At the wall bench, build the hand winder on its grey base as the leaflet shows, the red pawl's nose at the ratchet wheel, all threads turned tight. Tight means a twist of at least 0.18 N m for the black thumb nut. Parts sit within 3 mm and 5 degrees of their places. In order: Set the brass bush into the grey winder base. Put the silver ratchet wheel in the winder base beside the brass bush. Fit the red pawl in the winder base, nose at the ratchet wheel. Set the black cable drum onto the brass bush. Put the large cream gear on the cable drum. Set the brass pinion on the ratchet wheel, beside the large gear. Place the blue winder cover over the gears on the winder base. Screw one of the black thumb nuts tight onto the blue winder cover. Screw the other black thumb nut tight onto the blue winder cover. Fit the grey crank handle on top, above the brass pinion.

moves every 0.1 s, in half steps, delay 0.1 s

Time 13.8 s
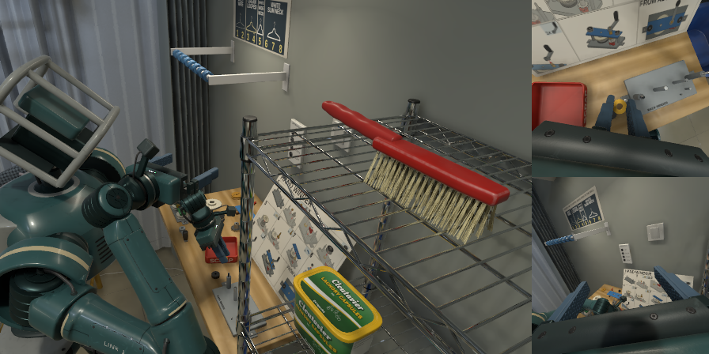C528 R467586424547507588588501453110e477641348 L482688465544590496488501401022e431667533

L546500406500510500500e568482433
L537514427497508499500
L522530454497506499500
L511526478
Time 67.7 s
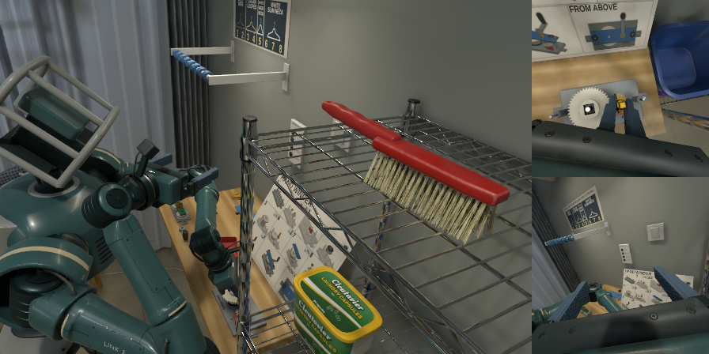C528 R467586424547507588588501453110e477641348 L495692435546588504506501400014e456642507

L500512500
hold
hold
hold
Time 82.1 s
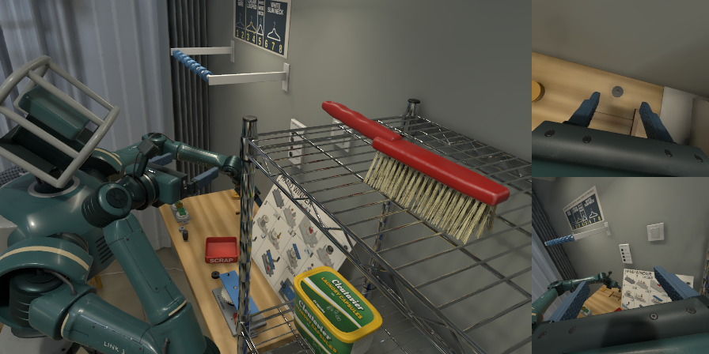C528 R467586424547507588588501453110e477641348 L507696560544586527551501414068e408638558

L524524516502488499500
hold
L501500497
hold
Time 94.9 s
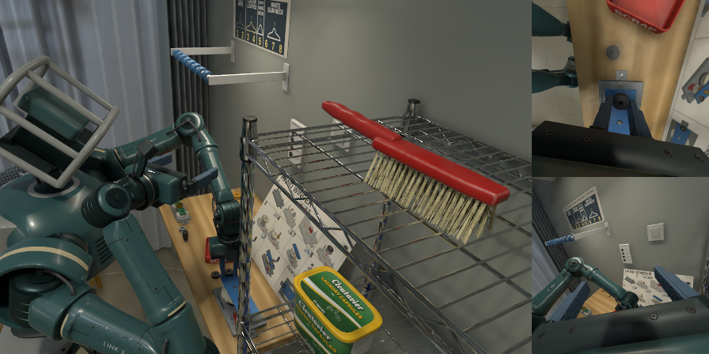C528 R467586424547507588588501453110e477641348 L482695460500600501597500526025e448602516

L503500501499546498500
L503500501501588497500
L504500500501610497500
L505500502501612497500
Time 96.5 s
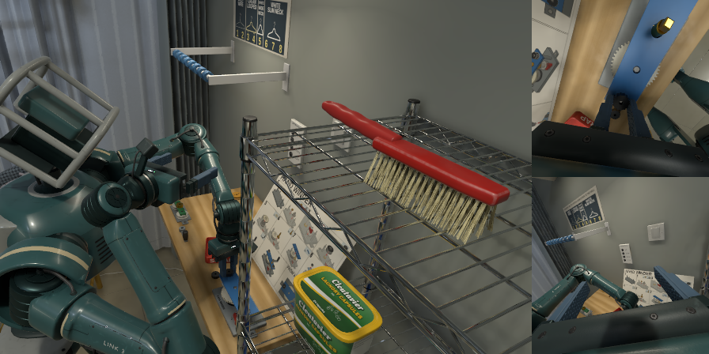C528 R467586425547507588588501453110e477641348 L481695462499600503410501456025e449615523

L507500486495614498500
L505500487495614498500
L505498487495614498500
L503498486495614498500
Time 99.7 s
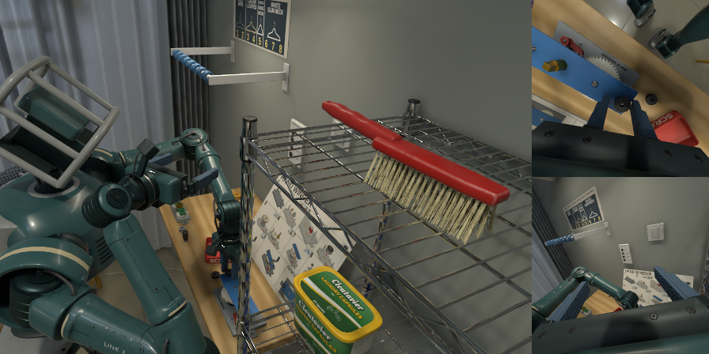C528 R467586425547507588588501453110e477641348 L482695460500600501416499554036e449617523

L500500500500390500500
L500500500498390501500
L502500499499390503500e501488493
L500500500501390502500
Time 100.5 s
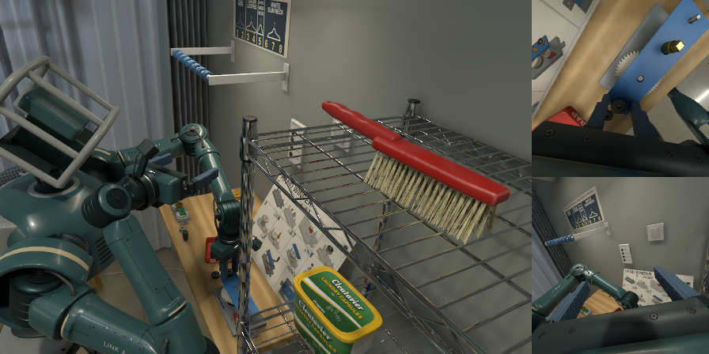C528 R467586424547507588588501453110e477641348 L482695460500600501445501416036e449613522

L499500498499390503500
L500500500499390503500
L500500500501390502500
L500500500501390502500
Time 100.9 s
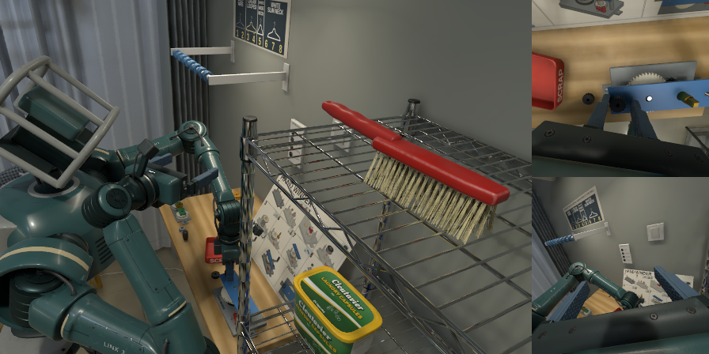C528 R467586425547507588588501453110e477641348 L482695460500600501534501406036e449609520

L502500499500388500500e498480490
L502498499500390500500
L499500498499390503500
L500500500499390503500
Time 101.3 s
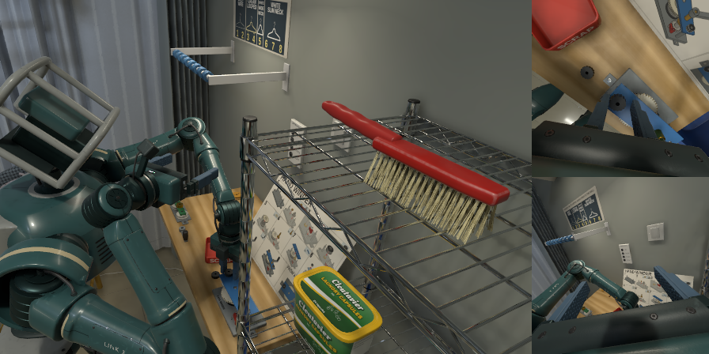C528 R467586424547507588588501453110e477641348 L482695460500600502592500462036e449606518

L500500500498398501500
L500500500500436500500
hold
hold
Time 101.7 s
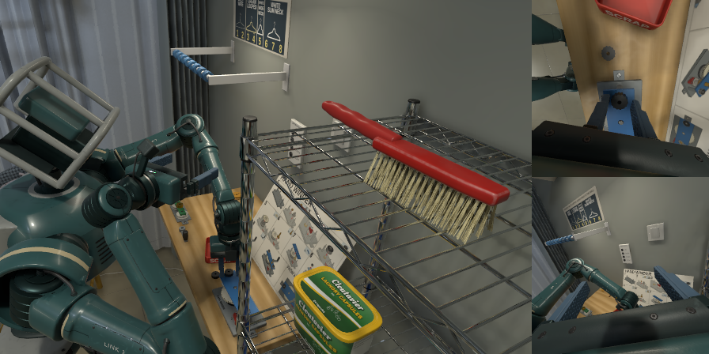C528 R467586424547507588588501453110e477641348 L482695460500600501598499519036e448604517

L500500500500500500464
hold
hold
hold
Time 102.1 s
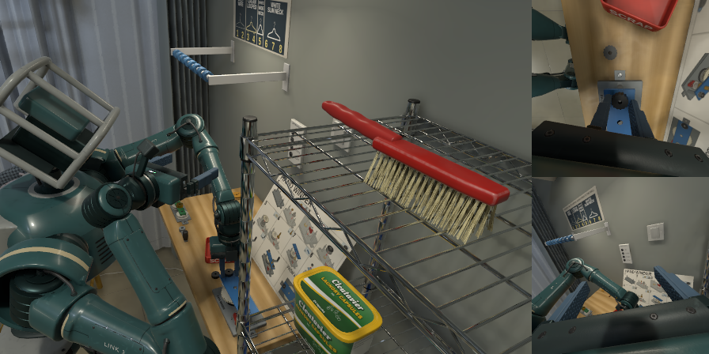C528 R467586424547507588588501453110e477641348 L482695460500600501598500521025e448604517

L503500501500508500500
L503500501500546500500
L503500501501588497500e501512508
L505500502501610497500
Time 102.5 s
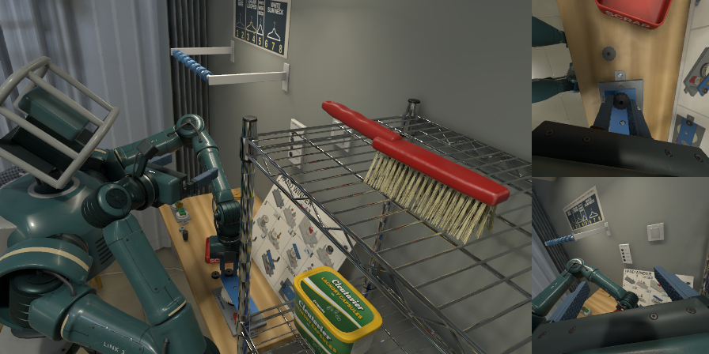C528 R467586424547507588588501453110e477641348 L482695460500600501600500498025e449605518

L505500502501612497500
L507500501498612496500
L509500501498612496500e499512509
L511500500498614496500e500508504
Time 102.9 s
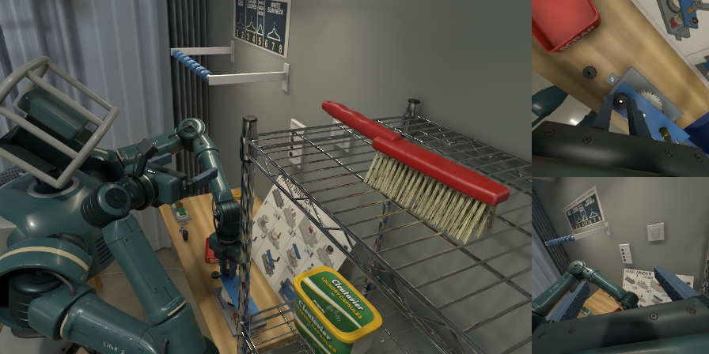C528 R467586425547507588588501453110e477641348 L481695460498600502566502425025e449609520

L513500499498614494500
L514500498498614494500
L514500497498612494500
L513500495496612495500
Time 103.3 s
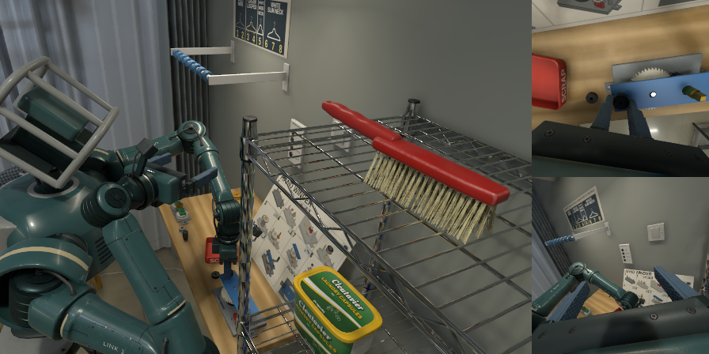C528 R466586425547507588588501453110e477641348 L481695461498600503488503401024e449612521

L510500494496614495500e499508507
L510500492496614495500
L510498492497614497500
L509498490495614498500
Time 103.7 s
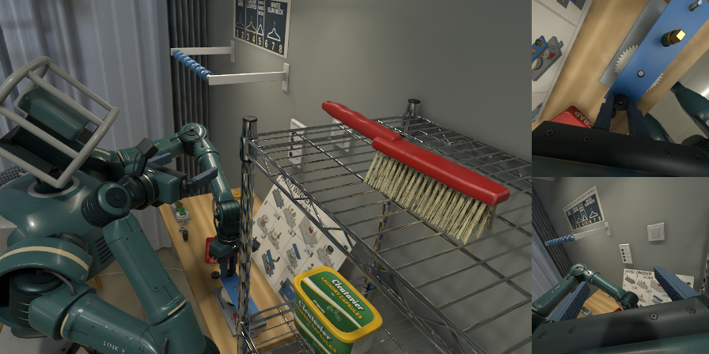C528 R467586425547507588588501453110e477641348 L481695461499600503425501434023e449613522

L507498491495614498500
L507498491495612498500e500508504
L504498490495614498500e501508502
L504498490495614498500e501510502
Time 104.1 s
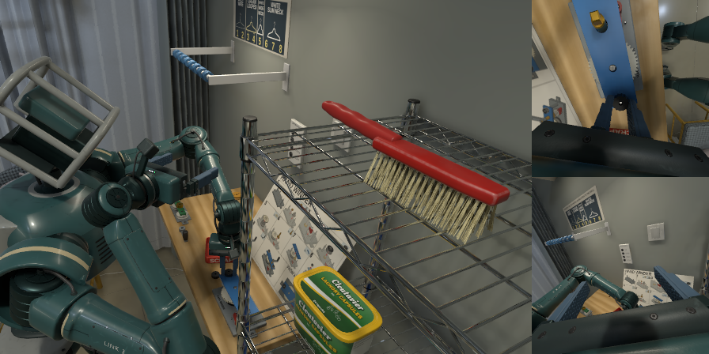C528 R467586425547507588588501453110e477641348 L482695461499600503402499522023e449616523

L503498490495614498500e500512504
L503498490497614497500e500512504
L501498491497614497500e501510502
L501498493497614499500e499504503
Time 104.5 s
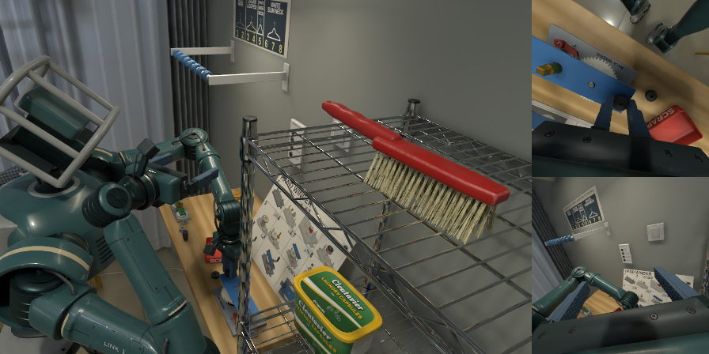C528 R467586425547507588588501453110e477641347 L482695461500600503442497582023e449618524

L500498494497612499500
L500498494497612499500
L500498496497614499500
L498498496497614499500
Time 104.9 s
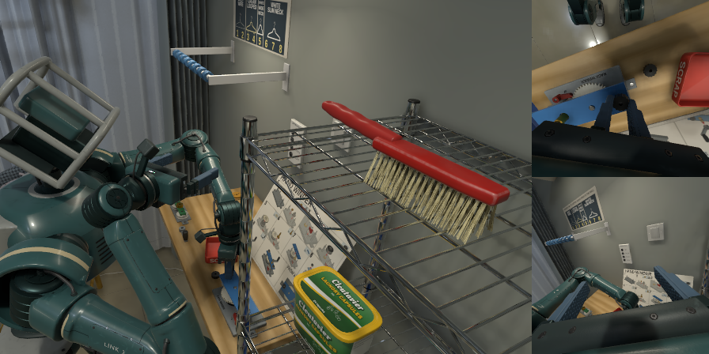C528 R467586425547507588588501453110e477641348 L482695460500600503532497595023e449620524

L499498498497606499500e499502503
L500498500498566501500
hold
hold
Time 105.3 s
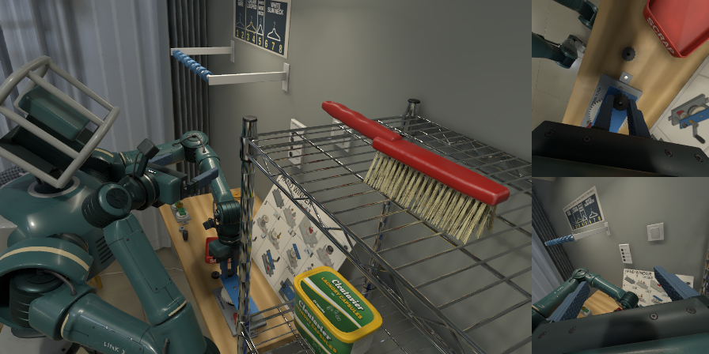C528 R467586424547507588588501453110e477641348 L482695460500600502580499560023e449620524

hold
L502498499498500501512
hold
hold
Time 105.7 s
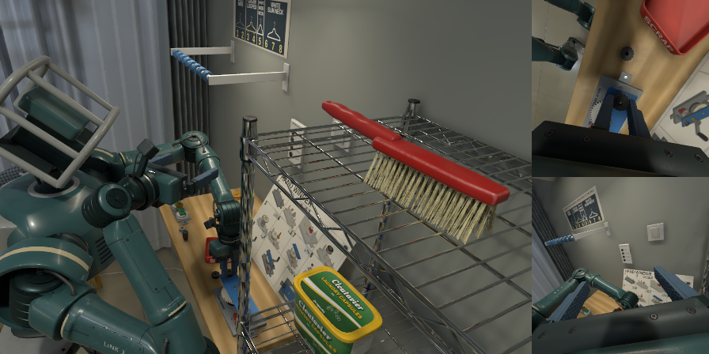C528 R467586425547507588588501453110e477641348 L482695460500600501581499559032e449620524

hold
L498502501500474500500
L498502501501430502500
L500500500501400502500
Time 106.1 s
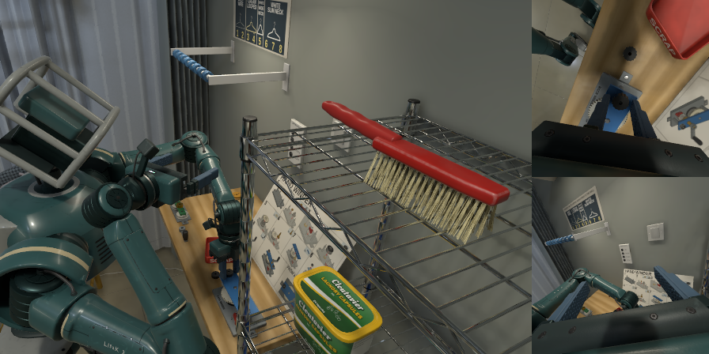C528 R467586425547507588588501453110e477641348 L482695460500600501565499576035e449620525

L500498500501390502500
L500500500500390500500e499490498
L500500500500390500500
L500500500499388503500
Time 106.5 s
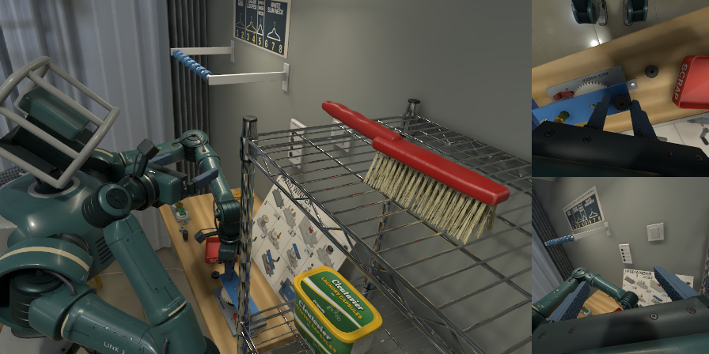C528 R467586424547507588588501453110e477641348 L482695460500600502498498600035e449619524

L500500500499388503500
L500500500500388500500e500488496
L499500498500390500500
L499500498499390503500
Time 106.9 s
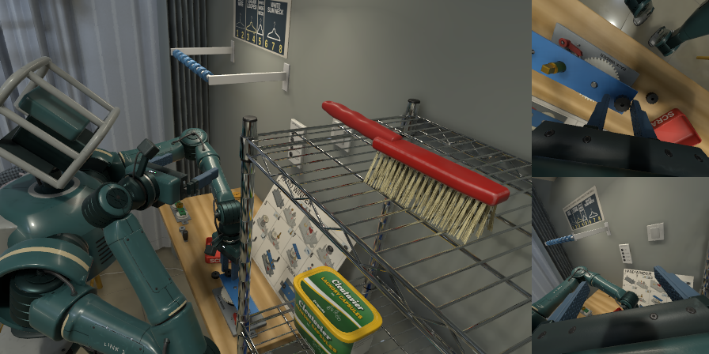C528 R467586424547507588588501453110e477641348 L482695460501600501418500557035e449617523

L500500500499388503500
L500500500500388500500e500486496
L500500500500390500500
L500500500499390503500
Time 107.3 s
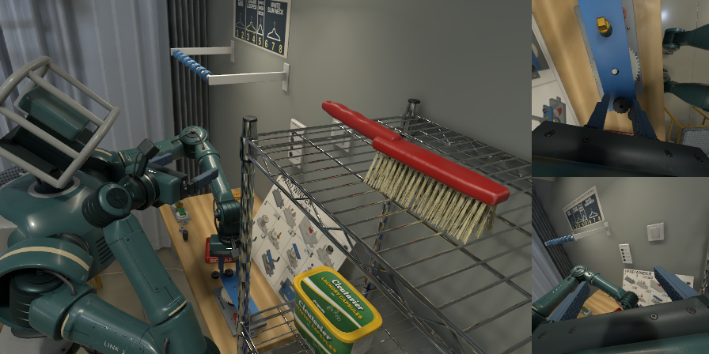C528 R467586425547507588588501453110e477641348 L482695460500600501401501487035e449616523

L500500500499388503500
L500500500501388502500e500486494
L499500498501388502500
L502498499500390500500
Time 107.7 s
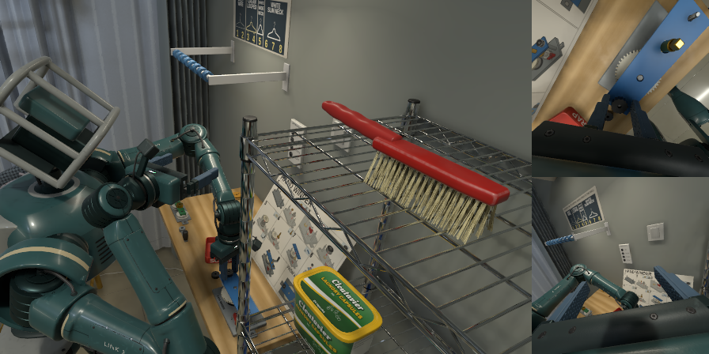C528 R467586424547507588588501453110e477641348 L482695460500600501452501412035e449613522

L500500500500390500500
L500500500499390503500
L500500500499388503500e501482491
L500500500501388502500
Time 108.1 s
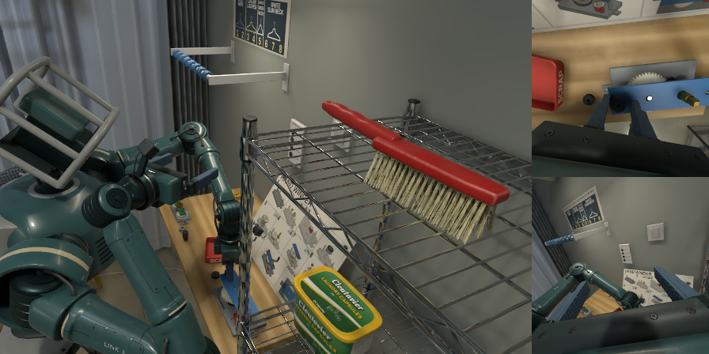C528 R467586425547507588588501453110e477641348 L482695460500600501533501406035e449610520

L499500498501390502500
L500500500500388500500
L500500500498388501500
L499500498499388503500
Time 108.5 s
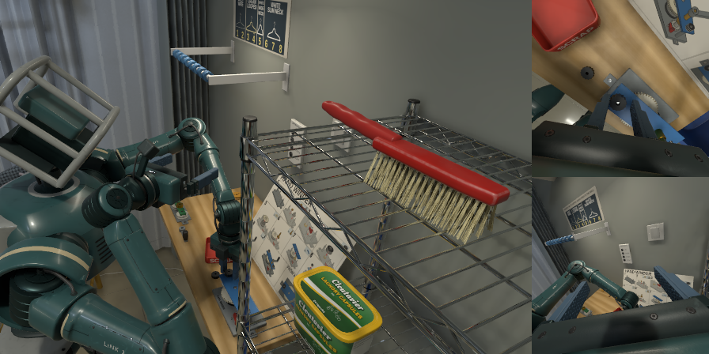C528 R467586424547507588588501453110e477641347 L482695460500600501588500452035e449607519

L502498499499390503500e499478483
L502500499500416500500
L500500500500458500500
hold
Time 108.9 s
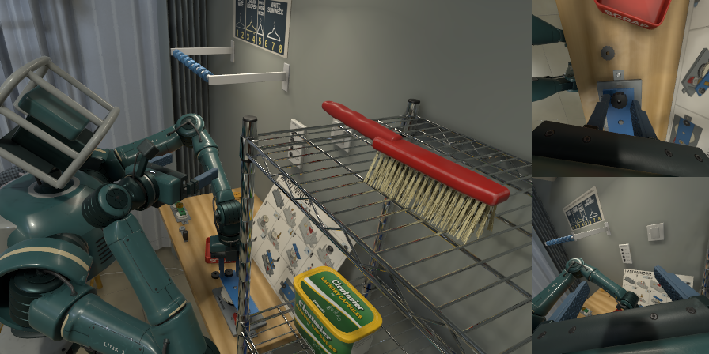C528 R467586424547507588588501453110e477641348 L482695460500600501598499520035e448603516

hold
L500500500500500500465
hold
hold
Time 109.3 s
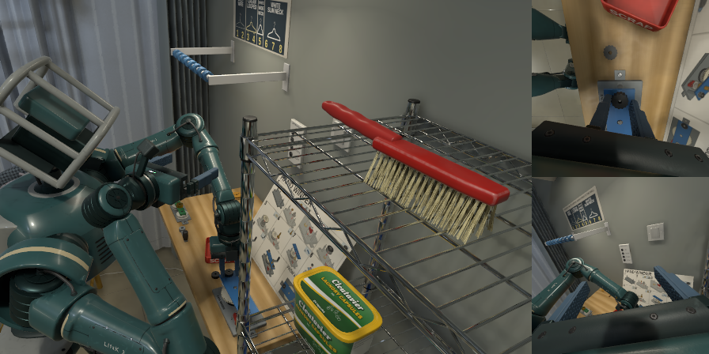C528 R467586424547507588588501453110e477641348 L482695460500600501598500521027e448603516

hold
hold
hold
L503500501500526500500
L503500501502570499500
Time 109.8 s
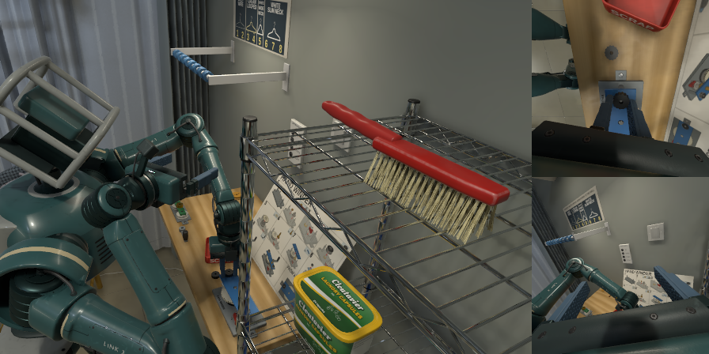C528 R467586424547507588588501453110e477641348 L482695460500600501599500514025e448604517

L503500503501602497500
L505500502501612497500
L507500501500612496500
L510500503498614496500
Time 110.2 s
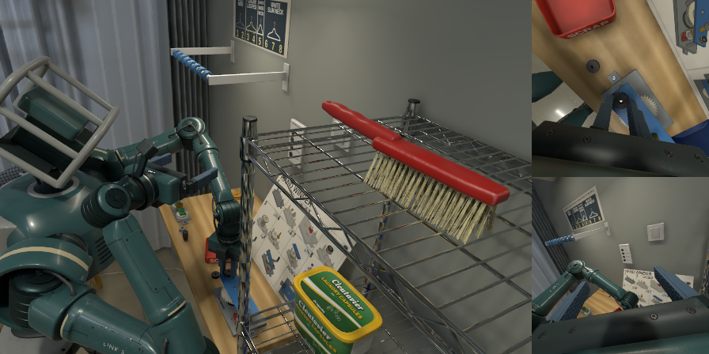C528 R467586425547507588588501453110e477641348 L481695460499600502580502440025e449608519

L512500502498614496500
L513500499498614494500e500512506
L513500499498612494500e500508504
L514500497498612494500e499510507
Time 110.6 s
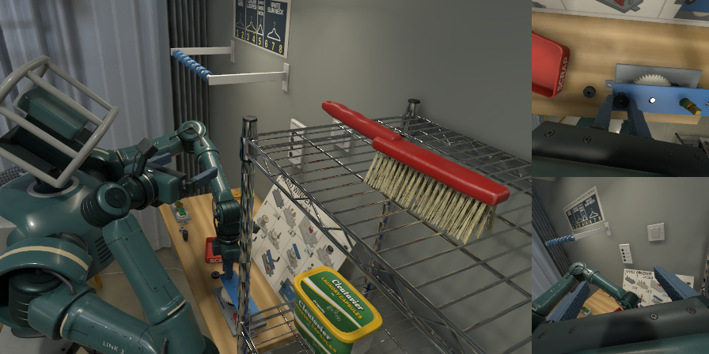C528 R466586425547507588588501453110e477641348 L480695461498600503509503400025e449611521

L516500496496612495500e500514506
L515500494495614493500e500514506
L514500492495614493500e499510507
L513500490494614496500
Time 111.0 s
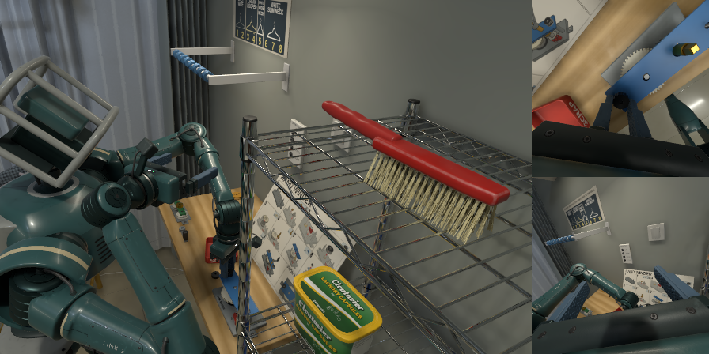C528 R466586425547507588588501453110e477641348 L481695461499600503440502420025e449613522

L513500488494614496500
L510500487494612496500
L510500487494614496500
L507500486495614498500e501508502
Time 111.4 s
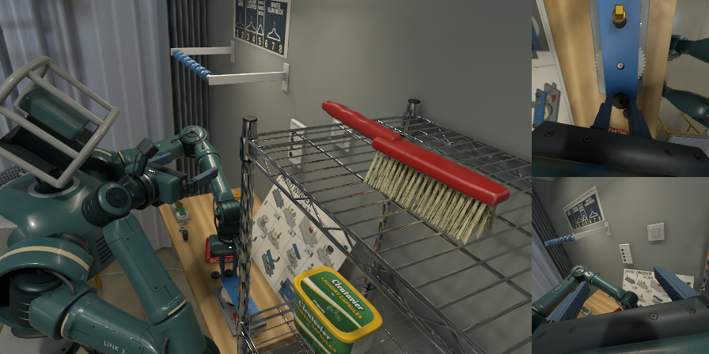C528 R467586425547507588588501453110e477641348 L482695462499600503400499501025e449616523

L505500487495614498500e502506499
L503500486495614498500e501508502
L501500487495612498500
L499500487496614500500
